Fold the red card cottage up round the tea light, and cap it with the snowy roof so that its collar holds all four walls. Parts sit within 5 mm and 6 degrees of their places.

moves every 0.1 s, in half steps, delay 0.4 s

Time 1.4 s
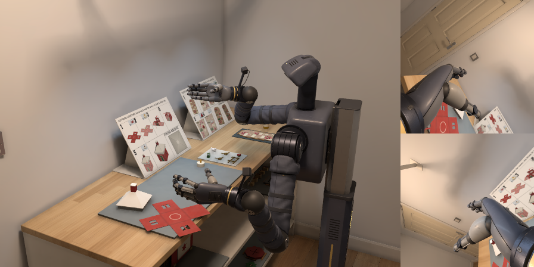C521 R497613687435484426425503566096t515488623i521606624m504606625r487607622l472604602e549668769 L489655577449487585585501552096t515512623i521394624m504394625r487393622l472396602e563726590

hold
R500494500 L500494500
R500482500e500482500 L500482500e500482500
R500466500e500466500 L500464500e500464502
R502452500e500454500 L502452500e500456498
R502450500e498452500 L502450500e499456494
R500452500e498456500 L500454500e499458496
R500458500e500460500 L500458500e500460500
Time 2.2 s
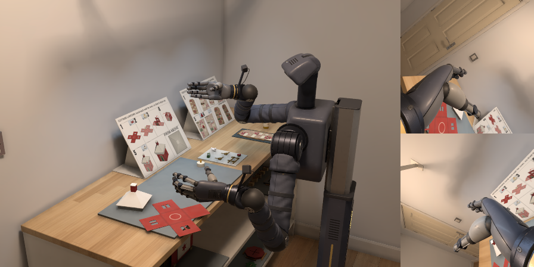C521 R497608687435484426425503566096t515488623i521606624m504606625r487607622l472604602e549664769 L489651577449487585585501552096t515512623i521394624m504394625r487393622l472396602e563722590

R500462502e502462500 L500462502e500460502
R500472502e504468503 L500470502e503464509
R502486500e504482503 L500486500e504478511
hold
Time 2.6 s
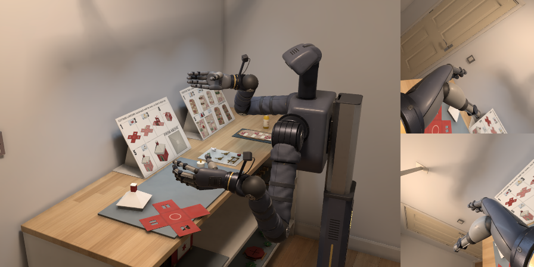C521 R497598687435484426425503566096t515488623i521606624m504606625r487607622l472604602e549653769 L489640577449487585585501552096t515512623i521394624m504394625r487393622l472396602e563712589

L500500500
R498500500
hold
hold
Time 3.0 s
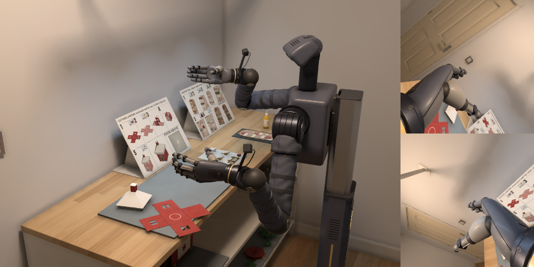C521 R497594687435484426425503566096t515488623i521606624m504606625r487607622l472604602e549649769 L489637577449487585586501552096t515512623i521394624m504394625r487393622l472396602e563707590

B500500508
B500500523
L501500496 B500500540
R499498494 B500500553
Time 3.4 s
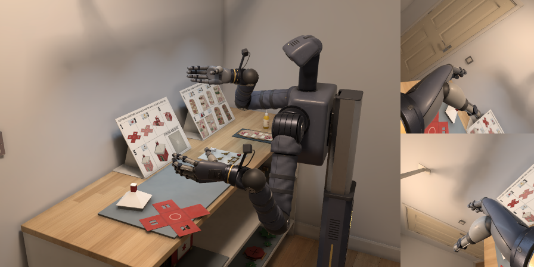C521 R497594687435484426425503566096t515488623i521606624m504606625r487607622l472604602e549649769 L489637577449487585585501552096t515512623i521394624m504394625r487393622l472396602e563707590

L503500494 B500500561
B500500565
R502500500 B500500564
B500500557
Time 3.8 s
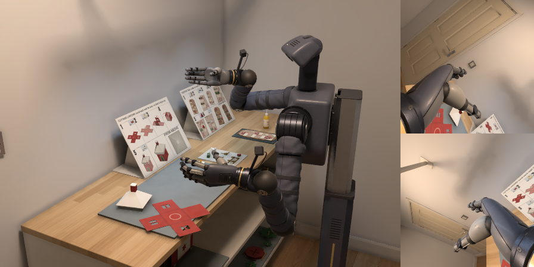C521 R495594675443484419418503557096t515488623i521606624m504606625r487607622l472604602e538649762 L500637564440487579579501561096t515512623i521394624m504394625r487393622l472396602e572707585

L500500502 B500500546
B500500532
R499500504 B500500516
R499500506 L497498506
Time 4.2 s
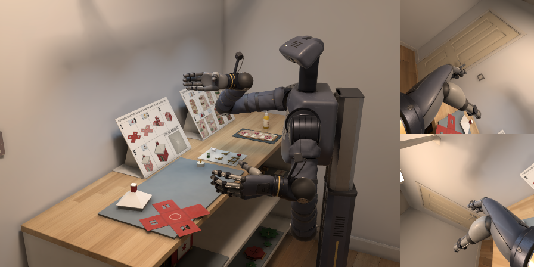C521 R496594651460484410409503540096t515488623i521606624m504606625r487607622l472604602e522649746 L523637544426487566566501575096t515512623i521394624m504394625r487393622l472396602e589707579

hold
hold
hold
hold
